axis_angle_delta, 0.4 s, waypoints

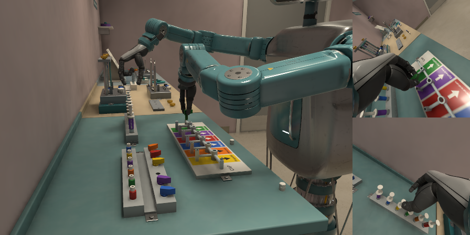R 632 -195 194, -2 24 -97, 100 10 0, 21, tips 15 22 124, 15 72 125, 6 44 74. L 437 -120 101, 0 0 -100, -12 99 0, 7, tips 15 -36 124, 24 -59 125, 6 -57 126. Base. Camera 573 833 335, -10 -96 -26, -99 10 0

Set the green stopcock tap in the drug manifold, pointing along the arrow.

right position: 0.0 0.0 0.0; gripper: 2.1; thumb: 0.0 0.0 0.0; index: 0.0 0.0 0.0; middle: 0.0 0.0 0.0
left position: -2.1 -5.8 -1.2; rotation: -0.12 0.03 -0.99 1.4; gripper: 0.0; thumb: 0.2 -1.7 -0.6; index: -0.2 0.8 -0.3; middle: 0.1 0.9 -0.4
base: 0.0 0.0 0.0
